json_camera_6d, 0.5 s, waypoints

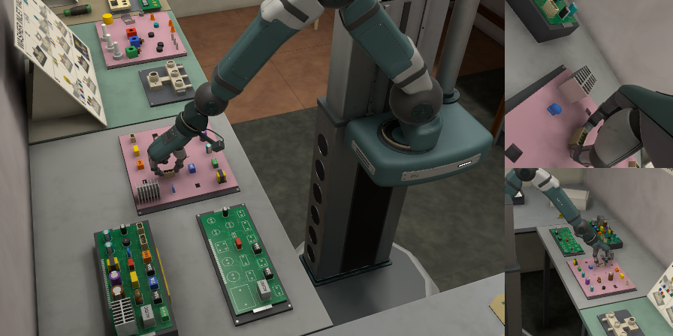R -206 6 1305, -7 58 81, -95 22 -24, 13, tips 15 26 124, 15 64 125, 7 44 73. Base. Camera 909, 0 -74 -67
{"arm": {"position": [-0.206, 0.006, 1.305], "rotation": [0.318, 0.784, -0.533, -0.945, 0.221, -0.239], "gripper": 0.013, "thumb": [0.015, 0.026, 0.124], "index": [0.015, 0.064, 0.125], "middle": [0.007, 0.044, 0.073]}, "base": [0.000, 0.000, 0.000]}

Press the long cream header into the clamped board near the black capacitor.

{"arm": {"position": [-0.201, -0.021, 1.274], "rotation": [0.321, 0.782, -0.535, -0.945, 0.227, -0.235], "gripper": 0.000, "thumb": [0.016, 0.039, 0.121], "index": [0.017, 0.052, 0.122], "middle": [0.007, 0.044, 0.067]}, "base": [0.000, 0.000, 0.000]}
